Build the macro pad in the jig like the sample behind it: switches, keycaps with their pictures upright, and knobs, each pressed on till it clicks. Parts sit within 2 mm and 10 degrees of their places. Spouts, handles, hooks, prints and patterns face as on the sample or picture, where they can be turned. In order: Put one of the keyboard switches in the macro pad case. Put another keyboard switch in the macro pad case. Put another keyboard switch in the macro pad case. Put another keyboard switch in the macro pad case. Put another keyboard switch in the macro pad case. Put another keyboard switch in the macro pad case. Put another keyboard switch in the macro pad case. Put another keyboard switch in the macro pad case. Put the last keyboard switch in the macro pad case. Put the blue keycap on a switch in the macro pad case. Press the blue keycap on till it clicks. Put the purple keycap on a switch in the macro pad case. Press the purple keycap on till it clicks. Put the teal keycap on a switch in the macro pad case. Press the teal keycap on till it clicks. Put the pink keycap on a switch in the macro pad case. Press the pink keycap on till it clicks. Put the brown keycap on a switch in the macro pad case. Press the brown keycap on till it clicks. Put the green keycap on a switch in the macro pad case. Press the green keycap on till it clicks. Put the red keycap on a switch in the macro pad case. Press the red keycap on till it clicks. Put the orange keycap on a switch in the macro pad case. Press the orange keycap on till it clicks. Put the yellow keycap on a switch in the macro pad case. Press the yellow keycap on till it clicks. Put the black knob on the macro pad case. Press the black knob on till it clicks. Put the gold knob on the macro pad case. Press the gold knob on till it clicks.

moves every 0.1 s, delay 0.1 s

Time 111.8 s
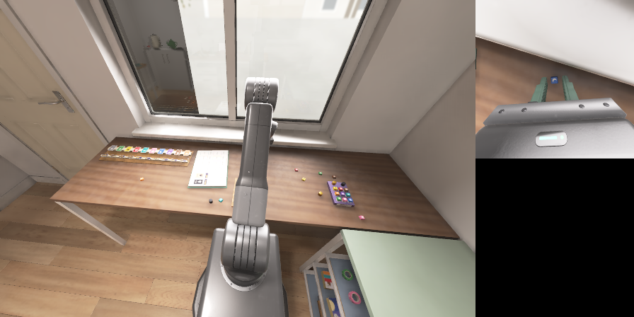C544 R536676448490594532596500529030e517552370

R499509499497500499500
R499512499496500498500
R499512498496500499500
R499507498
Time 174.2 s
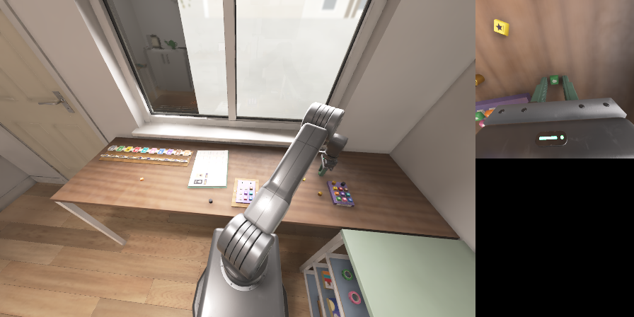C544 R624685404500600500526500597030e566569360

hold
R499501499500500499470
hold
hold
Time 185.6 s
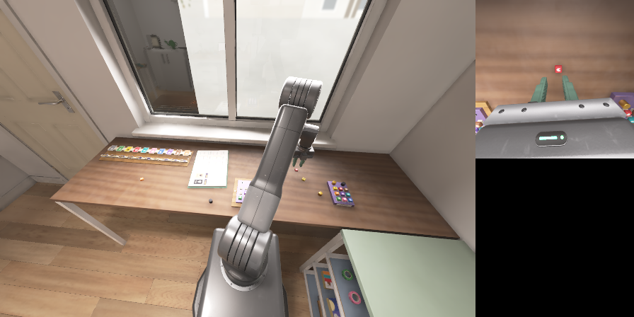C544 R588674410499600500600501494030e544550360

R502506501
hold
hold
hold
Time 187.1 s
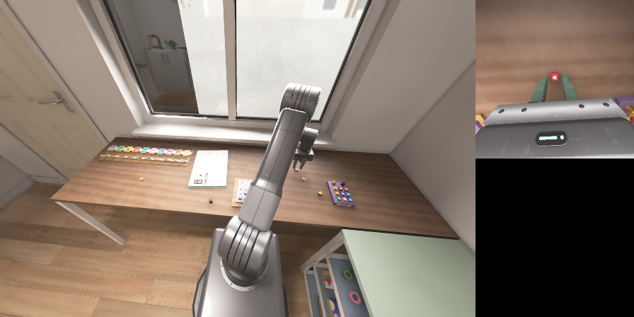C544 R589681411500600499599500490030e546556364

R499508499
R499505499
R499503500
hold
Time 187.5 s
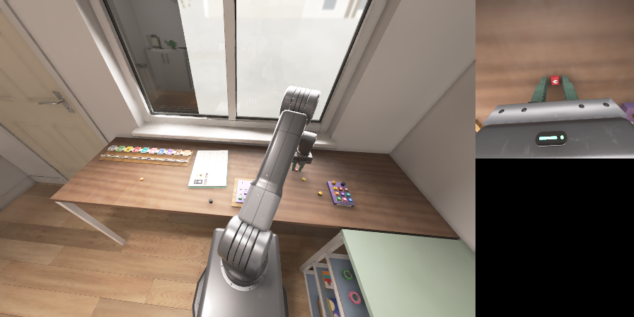C544 R589686411500600500599500490030e547558365

R500500500500500500470
hold
hold
hold
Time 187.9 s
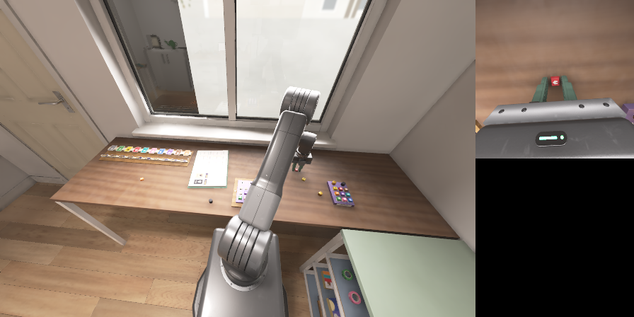C544 R589686411500600500599500490017e547558365

R499500499
hold
R499499499
R499496499
R497490498500501500500
R490481495500506500500
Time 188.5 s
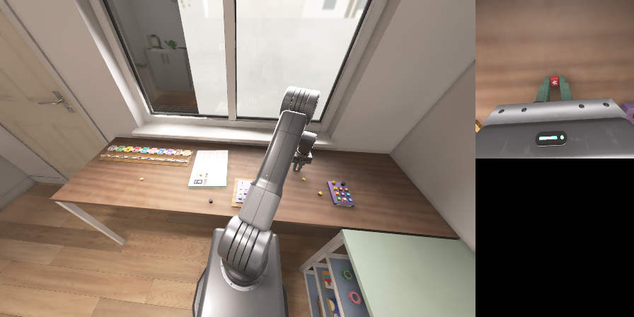C544 R589685411500600500599500490017e547558365

R481475491500511500500
R468475485500518500500
R456478479500525500500
R449485476500528500500
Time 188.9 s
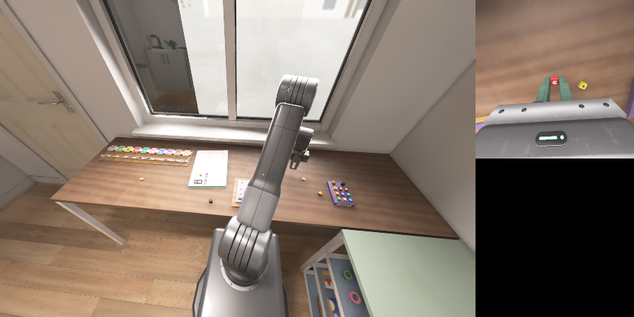C544 R576674405500600500593500463017e537545358

R447493475500529500500
R446497474499530501500
R446499474500530501500
R446500474500529500500
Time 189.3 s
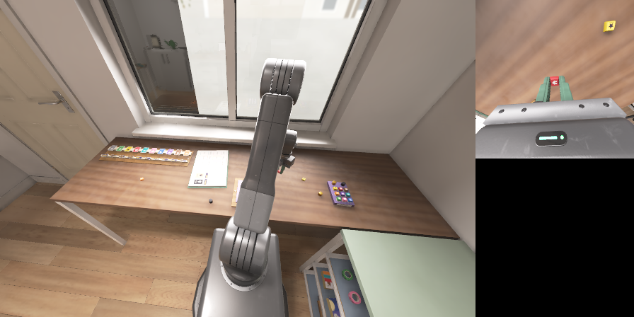C544 R555672395500600500571500430017e527537354

R446499474500529500500
R447499474500530501500
R447499475500530501500
R449500476500529500500
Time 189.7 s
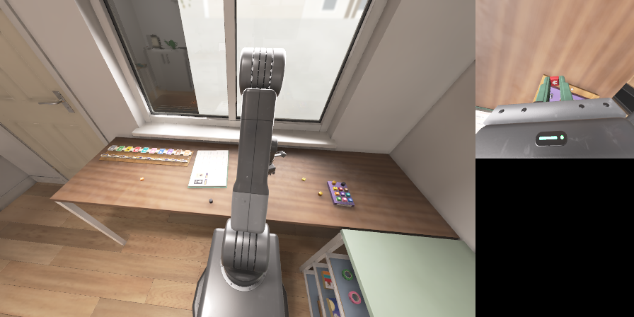C544 R531672384500600500533500406017e513531349

R453501477500528500500
R463504482500522501500
R475507488500516501500
R488507494500509501500
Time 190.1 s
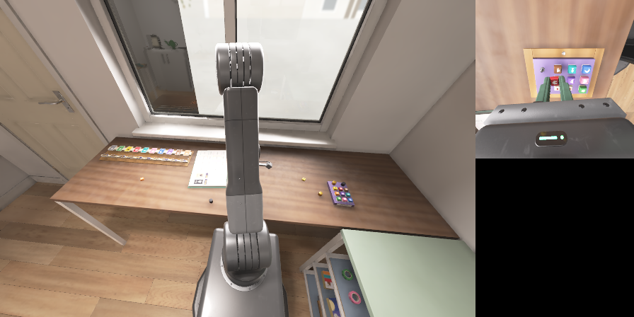C544 R513674375501600500497500400017e500528346

R496505498
hold
hold
hold
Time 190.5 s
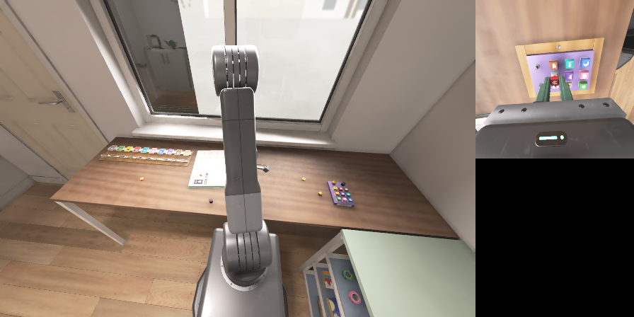C544 R511675374500600500492500400017e498529347

hold
hold
R501500499
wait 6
R500502499
R500506499
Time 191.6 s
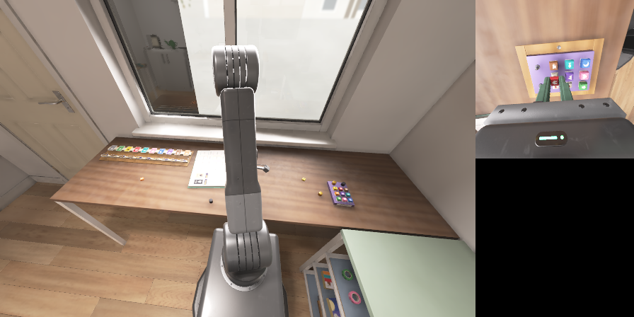C544 R511676374500600500492500400017e498529347

R500507499
R500506500
R500505500
R500505499
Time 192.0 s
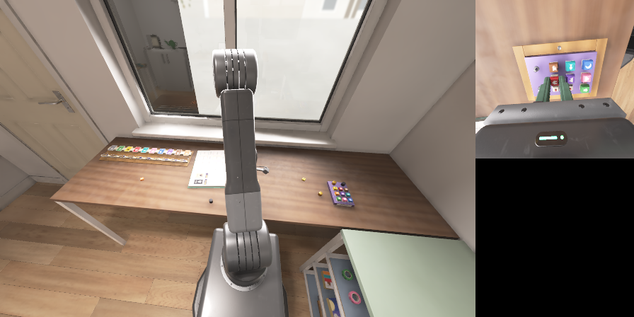C544 R511679374500600500492500400017e498531350

R500503499
hold
hold
R500502499500501500510
R500502499500501500505
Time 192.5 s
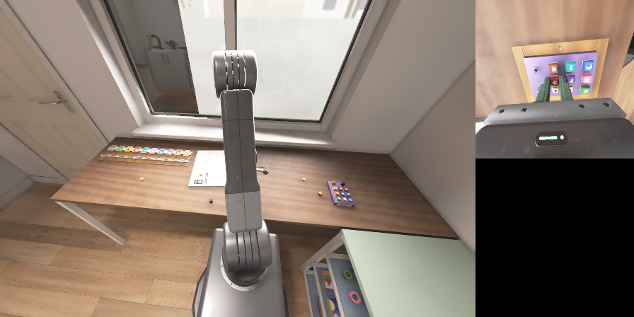C544 R511680374500600500491500400017e497532351

hold
hold
hold
hold
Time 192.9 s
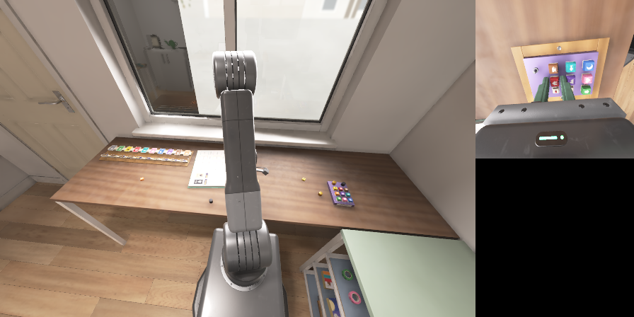C544 R511680374500600500491500400022e497533352

R501496500
R501491500
R500489499
R500492498
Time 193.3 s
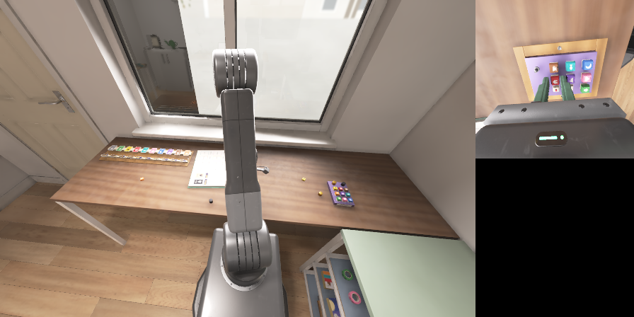C544 R511678374500600500491500400022e498531350

R500496499
hold
R500499500
R500499499500500500478
hold
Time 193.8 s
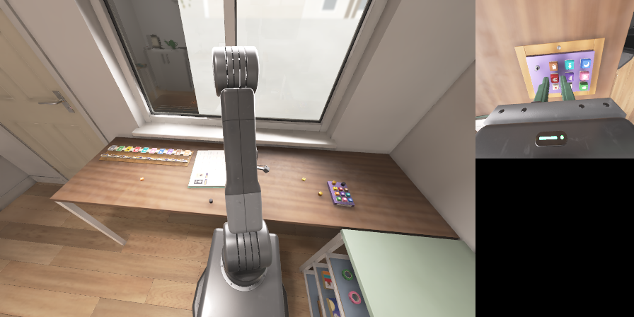C544 R511676374500600500491500400022e498530348

hold
hold
hold
hold
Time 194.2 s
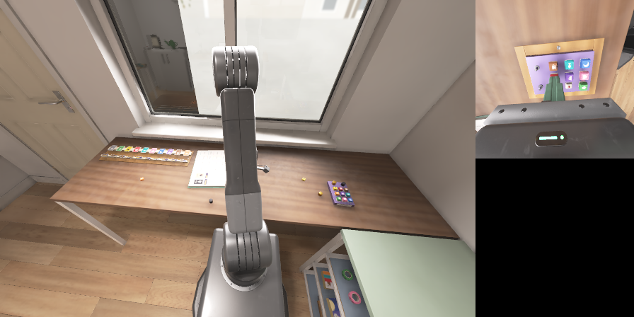C544 R511676374500600500491500400000e498530348

R501502500
R501506500
R500508499
R500510499
R500512499
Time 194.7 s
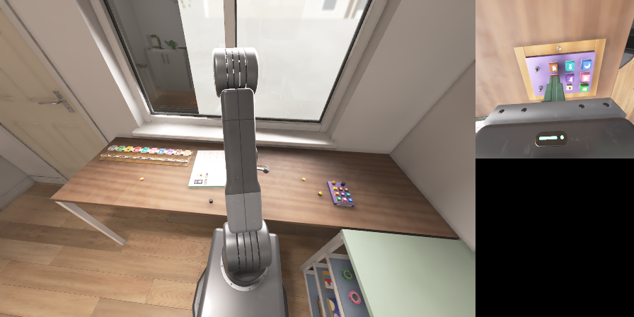C544 R511678374500600500491500400000e498531349

R500513499
R500510499
R500504499
R500501499
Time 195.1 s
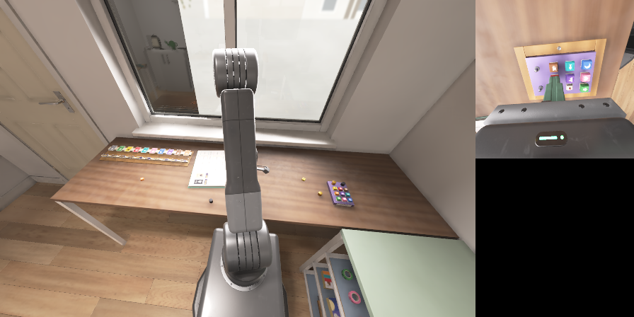C544 R511678375500600501491501400000e498531350

hold
R500501499
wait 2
R500497499
R499493499
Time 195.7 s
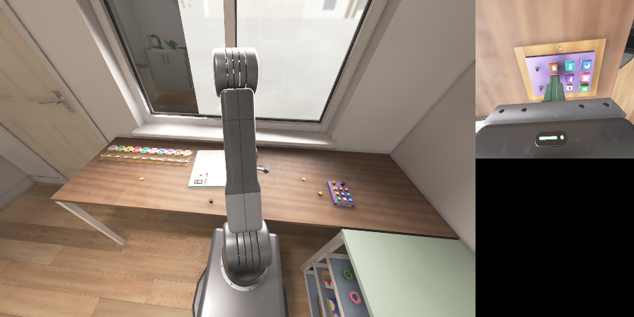C544 R511677374500600500491500400000e498530349

R496489500500499500500
R491488500500499500530
R480491502500498500500
R468496503500496500500
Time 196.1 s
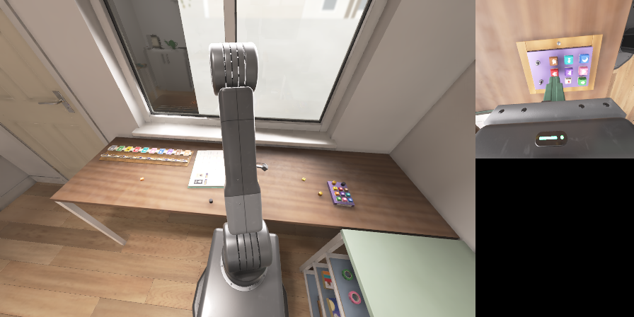C544 R508673374500600500492500400000e497528345

R457499505500495500500
R451499505500495500500
R449499506500495500500
R449500506500495500500
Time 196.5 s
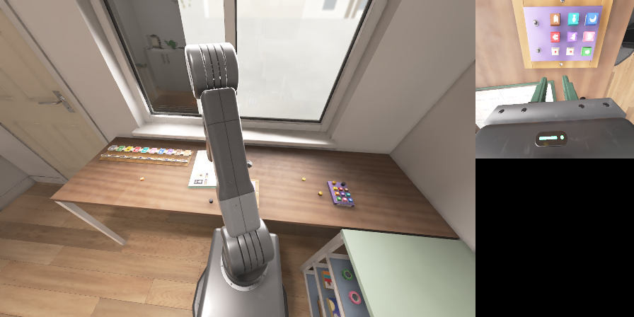C544 R489672377501600500499500400030e486528342

R449500506500495501500
R449499506500494501500
R450500506500494501500
R449500506500495501500
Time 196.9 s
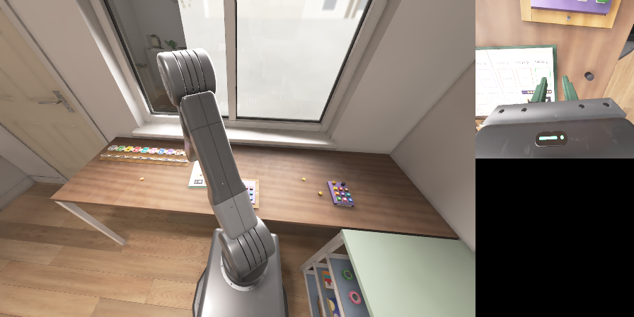C544 R466672380501600500508500400030e473530340

R449499506500495501500
R450499506500495500500
R450499506500495500500
R449500505500495501500
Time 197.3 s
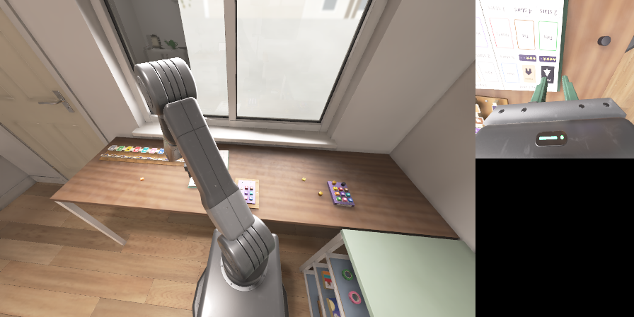C544 R443672383501600500516499401030e461534338

R449500506501494501500
R450499506500494501500
R450499506500495501500
R449499506500495501500
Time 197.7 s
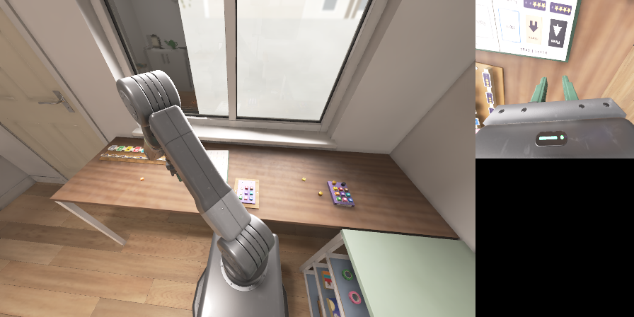C544 R420672385501600500524500403030e451540336

R449499506500495500500
R450499506500495500500
R450500506500495501500
R450500506501494501500
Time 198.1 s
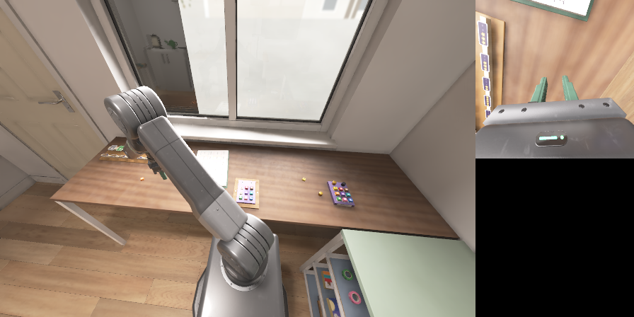C544 R397672388501600499532499405030e440549336

R450499506501494501500
R449499505500495501500
R452501506500495500500
R456503505500495500500
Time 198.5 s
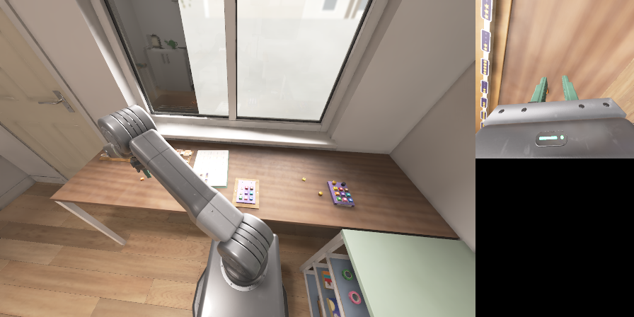C544 R374673391501600500540500408030e430560336

R466506504500496501500
R477508502
R489507501500499501500
R496505500
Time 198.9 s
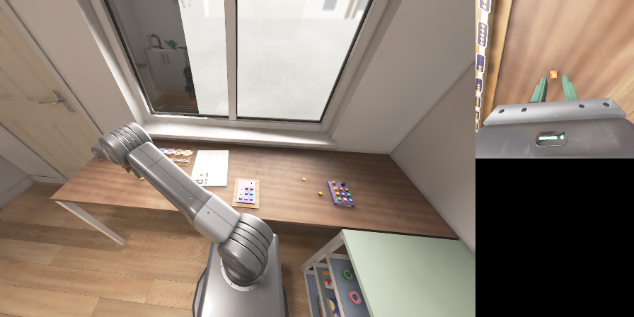C544 R361676392501600500544499410030e422574336

R500502500
hold
hold
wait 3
R502499499
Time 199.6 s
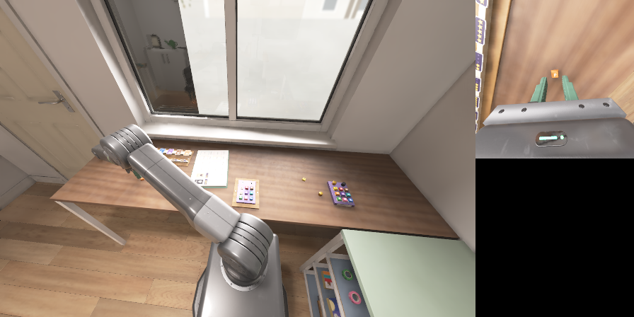C544 R360677393500600500544500410030e421576337

hold
hold
hold
R501504499
R501510499
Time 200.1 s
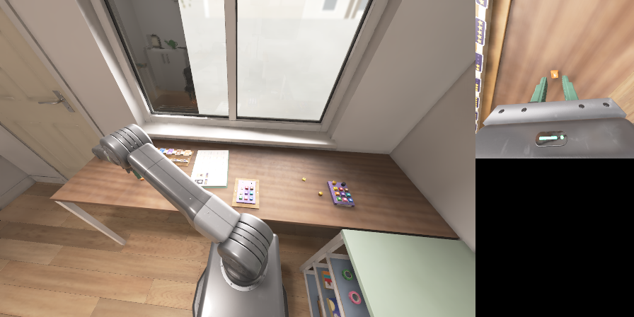C544 R360677393500600500544500410030e421575337

R501514499
R501515499
R501512499
R501507499
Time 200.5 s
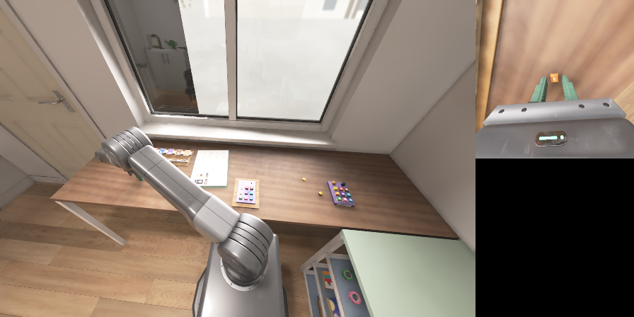C544 R360683392500600500544499410030e420579337

R501504499
R501503499
R501502500
R501500500501500500470
